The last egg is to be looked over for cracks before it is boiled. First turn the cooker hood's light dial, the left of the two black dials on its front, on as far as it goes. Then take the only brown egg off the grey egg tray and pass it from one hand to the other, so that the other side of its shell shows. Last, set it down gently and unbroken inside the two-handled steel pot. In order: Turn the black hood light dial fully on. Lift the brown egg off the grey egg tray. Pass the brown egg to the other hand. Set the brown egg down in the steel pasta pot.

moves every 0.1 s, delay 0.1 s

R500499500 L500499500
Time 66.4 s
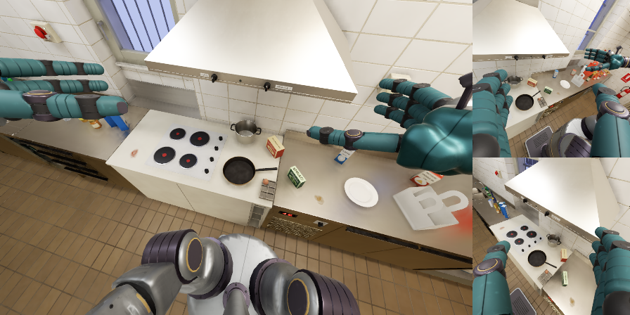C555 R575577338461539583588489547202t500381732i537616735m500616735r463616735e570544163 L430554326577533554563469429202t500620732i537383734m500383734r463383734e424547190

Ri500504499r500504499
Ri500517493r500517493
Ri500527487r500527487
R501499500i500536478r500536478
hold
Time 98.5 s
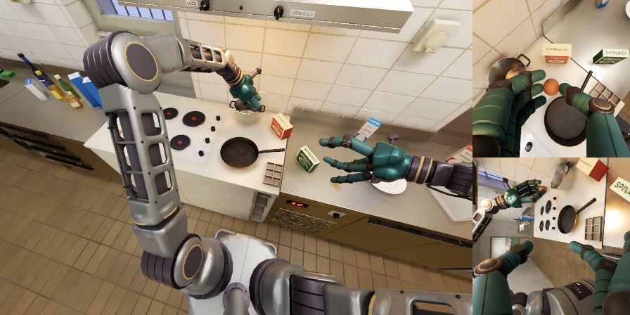C556 R593639352433546558555583498089t500440732i537664707m500557734r463664706e602529230 L524668463544585530546508411036t500533732i537475734m500469735r463475734e443550341

R509496494507497490500 L496516547509500510500
R507497495506497492500 L497517547509500510500m500507498e529524524
R506497495505498494500 L496517547509500510500
R504496496503499496500 L496518546510500510500
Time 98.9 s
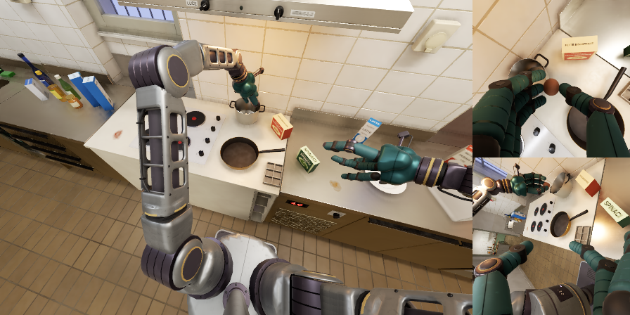C556 R596638351437549560565576506089t500440732i537664707m500557734r463664706e595526231 L522675482533587536542520411036t500533732i537475734m500469735r463475734e455561352

L496518546510500510500
L495518545509500509500
R499499499 L496517543509500509500
L496516539509500508500
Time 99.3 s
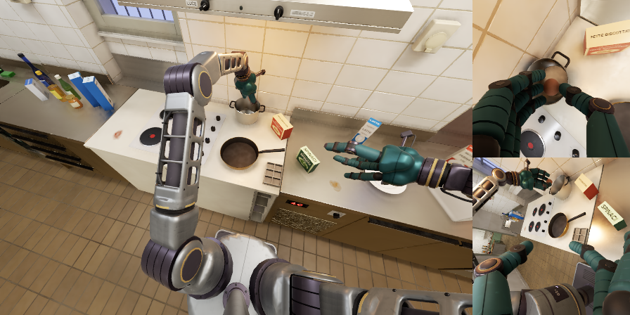C556 R597638350437549560566575507089t500440732i537664707m500557734r463664706e594525231 L520684502521588543536534413036t500533732i537475734m500469735r463475734e467577362

L496513534509500507500
R498498498500499500500 L496510528508500506500
L497507522506500505500
L499504515505499503500
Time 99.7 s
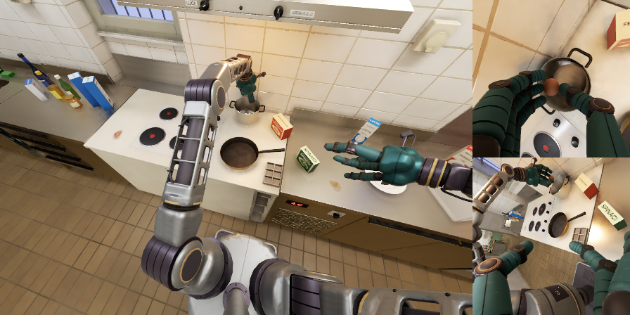C556 R597638350437550560566575507089t500440732i537664707m500557734r463664706e594526231 L518689515514586549531543415036t500533732i537475734m500469735r463475734e474590368

hold
hold
hold
hold
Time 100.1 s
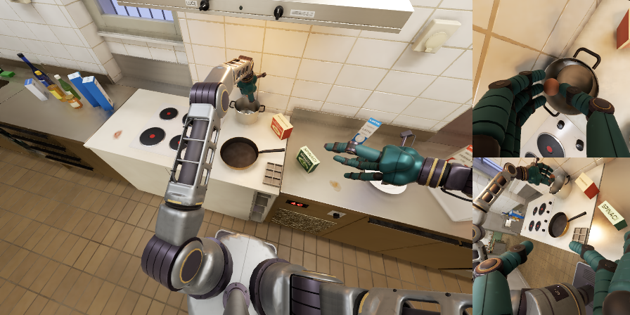C556 R597638350437549560566575508089t500440732i537664707m500557734r463664706e594526231 L518690517512585552531546417036t500533732i537475734m500469735r463475734e476590368

L498499499
hold
L497499500
R498498499 L496499500
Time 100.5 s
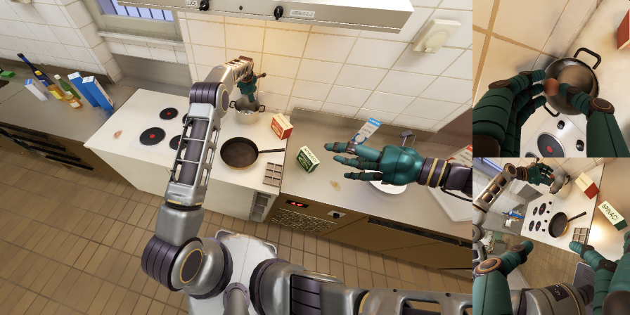C556 R597638350437549560566575508089t500440732i537664707m500557734r463664706e595526231 L517690517512585552532546417036t500533732i537475734m500469735r463475734e475590368

L496499500
hold
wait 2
Li500502501r500502501
hold
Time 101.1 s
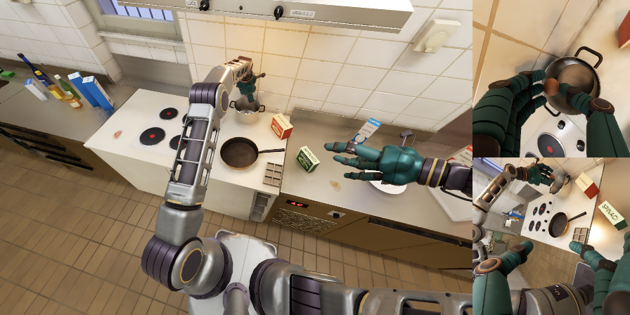C556 R597638350437549560566575508089t500440732i537664707m500557734r463664706e595526231 L517690518512585552532546417036t500533732i537475734m500469735r463475734e475591368

hold
Li500502501r500502501
Li500502501r500502501
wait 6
L500497498
hold
L499497498
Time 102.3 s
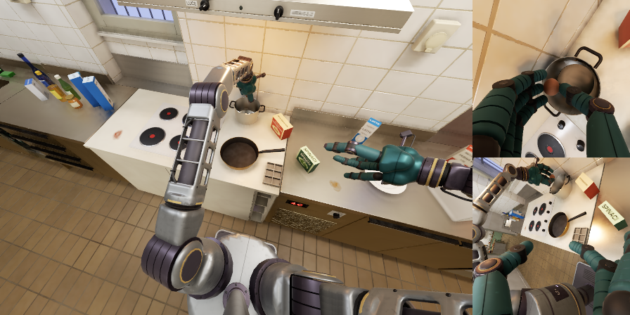C556 R597638350437549560566575508089t500440732i537664707m500557734r463664706e595526231 L517690517512585552532546417036t500533732i537478736m500469735r463478736e475590368

hold
hold
L500506503i500507499r500507499
L501514507
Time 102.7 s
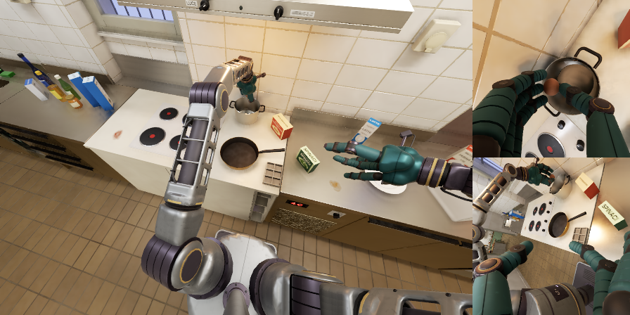C556 R597638350437549560566575508089t500440732i537664707m500557734r463664706e595526231 L517691518512585552532546417036t500533732i537479736m500469735r463480736e476592369

L502521509i500507499r500507499
L502521510i500504500
L501521508
L500521506r500501500
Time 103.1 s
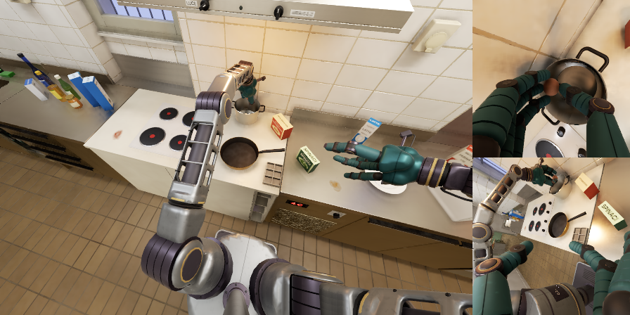C556 R597638350437550560566575507089t500440732i537664707m500557734r463664706e594526231 L519701522512585551531545416036t500533732i537486735m500469735r463486735e478604372

L500521504
L499522502
L498523501
L498524500
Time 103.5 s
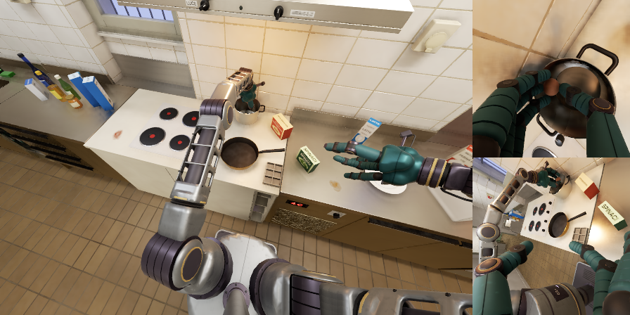C556 R597638350437549560566575507089t500440732i537664707m500557734r463664706e594526231 L519712524512585551531545417036t500533732i537487735m500469735r463487735e479613374

R498498499 L499523499
L499523498
L499522498
L499522498
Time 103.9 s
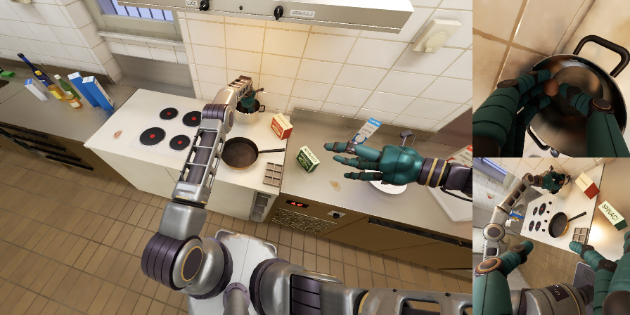C556 R597638350437549560566575507089t500440732i537664707m500557734r463664706e594526231 L519723524512585551531546417036t500533732i537487735m500469735r463487735e479619375

L499520498
L499515499
L498510498
L498506498
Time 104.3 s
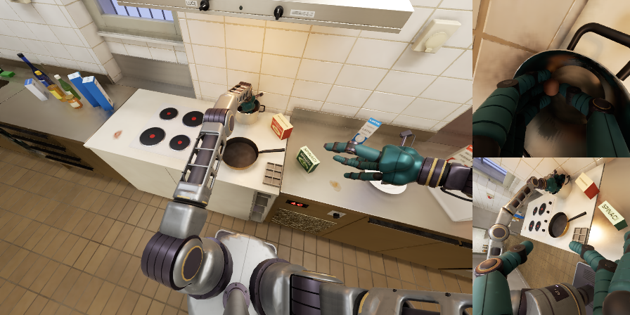C556 R597638350437549560566575507089t500440732i537664707m500557734r463664706e594526231 L519731524512585552531546417036t500533732i537487735m500469735r463487735e480624376

L498503498
L499502498
hold
hold
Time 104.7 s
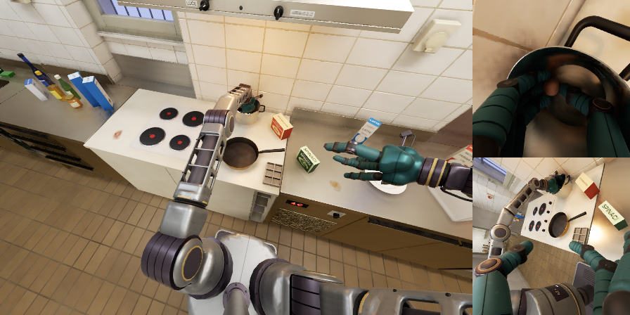C556 R597638350437549560566575508089t500440732i537664707m500557734r463664706e594526231 L519732524512585552531546417036t500533732i537487735m500469735r463487735e480625376

hold
Lt500511500m500496500
Lt500510499m500494500
Lm500492500
Lt500506499m500496500
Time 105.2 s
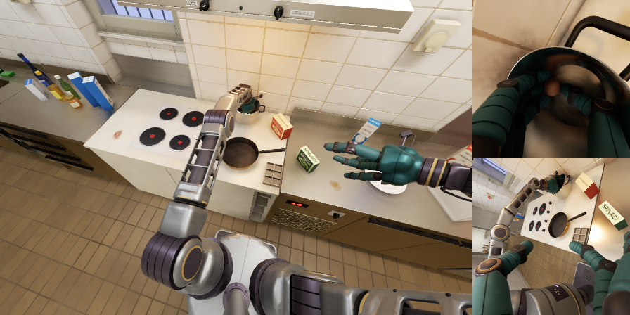C556 R597638350437549560566575508089t500440732i537664707m500557734r463664706e594526231 L519732524512585552531546417045t500541732i537487735m500467734r463487735e480625376

Lt500505500i500500499m500495501
Lt500505501i500500499m500495502r500501500
Lm500495502
Lt500503502i500499500
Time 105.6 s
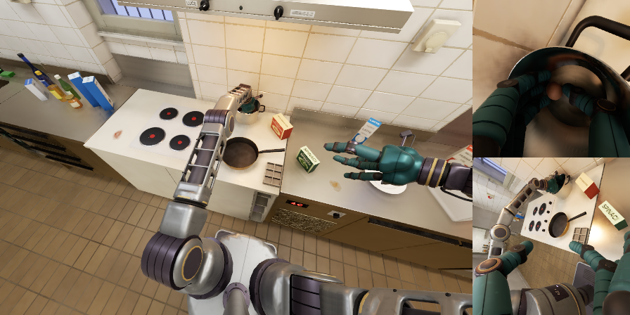C556 R597638350437549560566575508089t500440732i537664707m500557734r463664706e594526231 L519732524512584552531547417045t500542732i537488734m500468735r463487735e480625376

Lt500502502i500498501m500494502
Lt500502503i500499501m500493502
hold
hold
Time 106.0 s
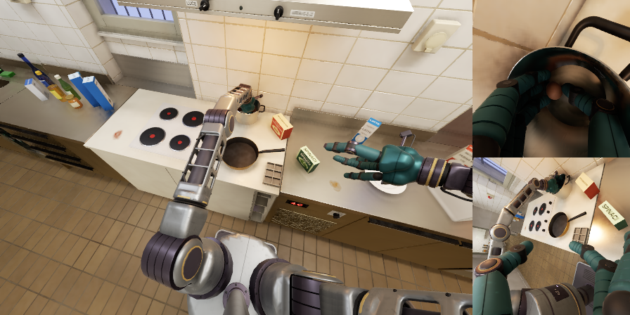C556 R597638350437549560566575508089t500440732i537664707m500557734r463664706e595526231 L519732524512585552531546417047t500541733i537486735m500465736r463487735e480624376

L499498499t500502500i500501500m500501500
L499495499t500501500
L499489499
L499482499
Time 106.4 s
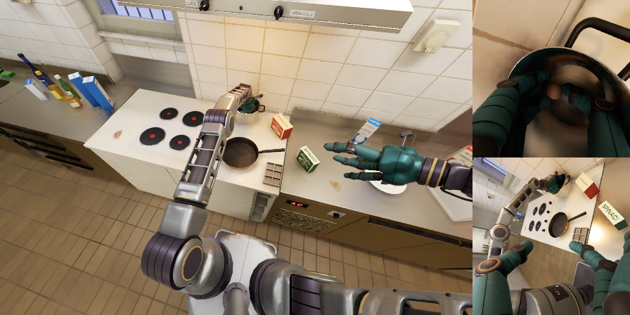C556 R597638350437549560566575507089t500440732i537664707m500557734r463664706e595526231 L519731524512585552532546417047t500542734i537487735m500466736r463487735e480623376

L498476499
L498474498m500499500
L499475497
L499475497
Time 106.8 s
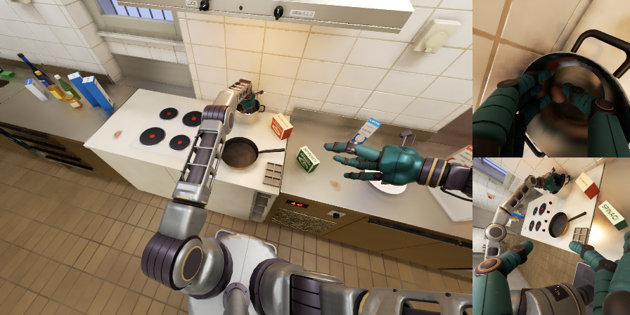C556 R597638350437549560566575508089t500440732i537664707m500557734r463664706e595526231 L519722524512584552532547417048t500542734i537487735m500466736r463487735e479616375

L499476497m500499500
L498476497
L498485497m500499500
L498493498
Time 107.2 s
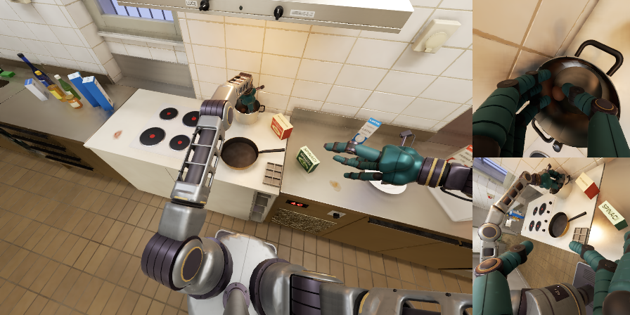C556 R597638350437549560566575508089t500440732i537664707m500557734r463664706e595526231 L519713524512584552532547417049t500542734i537487735m500465736r463487735e478610374

Lm500499500
hold
Lm500499500
hold
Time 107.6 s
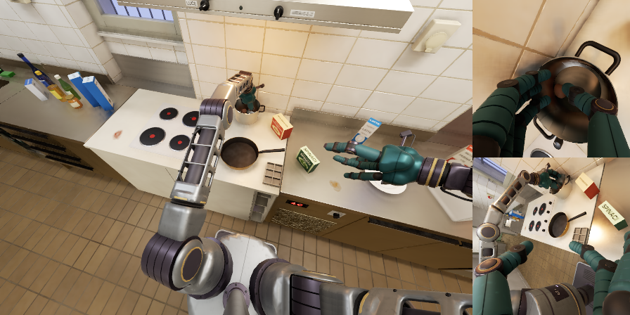C556 R597638350437549560566575508089t500440732i537664707m500557734r463664706e594526231 L519712523512585552531546417049t500542734i537487735m500464736r463487735e478611374

Lt500494499i500495500m500505499r500495500
L499491497t500494498i500484499m500504498r500484499
L498479495t500500499i500478500m500498499r500478500
L497466490500500499500t500508499i500477500m500490499r500477500
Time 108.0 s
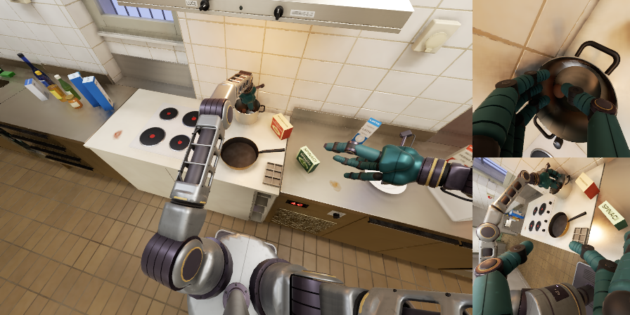C556 R597638350437549560566575508089t500440732i537664707m500557734r463664706e594526230 L519709523512584552532547417043t500537732i537474734m500466735r463474734e478607373

L495459483501499498500t500515500i500479501m500484500r500479501
L494461477503497497500t500518499i500479500m500482500r500479500
L493469472503496496500t500519500i500479500m500482500r500479500
L493476469503496495500t500515500i500483500m500485500r500483500
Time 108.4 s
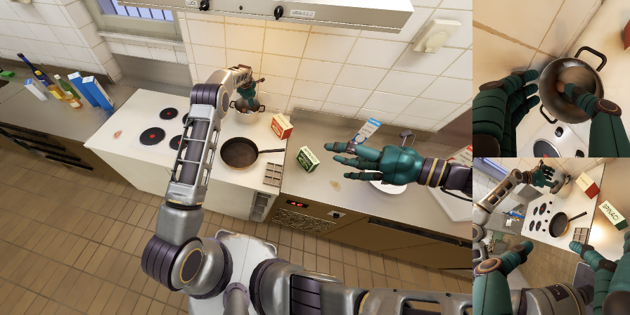C556 R597638350436549559565575508089t500440732i537664707m500557734r463664706e595526231 L517695516514581557536549421076t500553732i537450735m500449735r463450735e474582364

L491479467504496495500t500510500i500490500m500491500
L490481465504495495500
L491483466503495495500
L492486471502495496500
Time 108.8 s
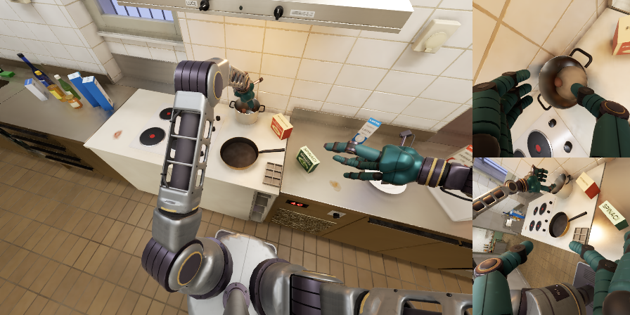C556 R597638351436549559565575508089t500440732i537664707m500557734r463664706e596526231 L514686501516574565546553428099t500565732i537438735m500438735r463438735e473562351

L493489477502496497500
L495491483501497498500
L497495491
L498497498499500500500
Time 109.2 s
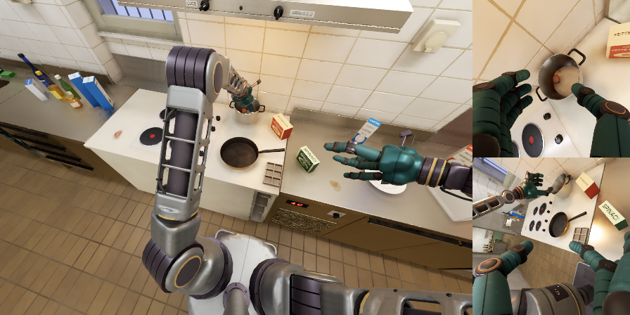C555 R597638351436549560565575508089t500440732i537664707m500557734r463664706e595526231 L511681492517570569553553434099t500565732i537437735m500438735r463437735e474554344

hold
L499499500
hold
hold
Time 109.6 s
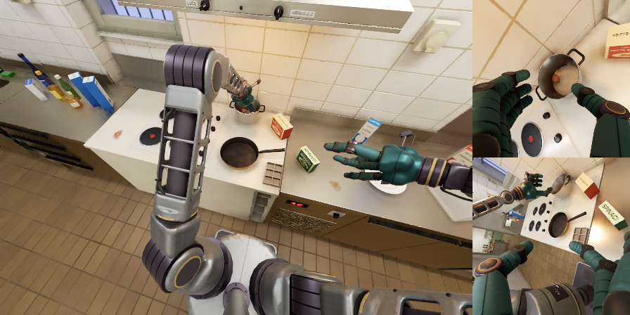C556 R597638351437549560566575507089t500440732i537664707m500557734r463664706e595526231 L511681492517571569552553433099t500565732i537437735m500438735r463437735e474555344

hold
hold
hold
hold
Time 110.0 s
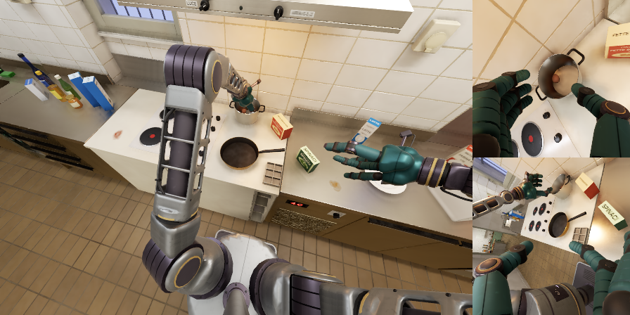C556 R597638351437549560566575507089t500440732i537664707m500557734r463664706e595526231 L511681492517571569552553433099t500565732i537437735m500438735r463437735e474555345

hold
hold
hold
hold
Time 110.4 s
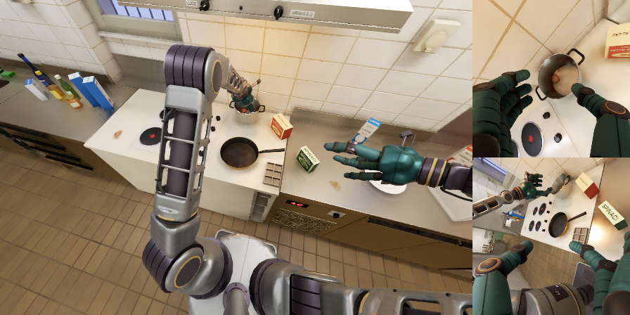C556 R597638351437549560566575508089t500440732i537664707m500557734r463664706e595526231 L511681492517571569552553433099t500565732i537437735m500438735r463437735e474555345

done
